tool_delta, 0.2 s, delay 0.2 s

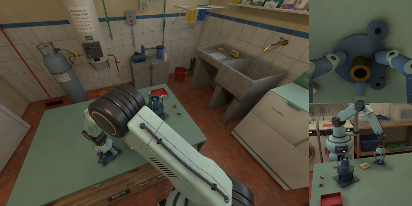R -284 725 281, 1 100 0, -93 1 35, 51, tips 0 -33 146, 29 17 147, -29 17 146. Base. Camera 1573, 0 71 70, 100 0 0

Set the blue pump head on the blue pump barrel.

R500500500500500500488t500506499i494496499m506497499
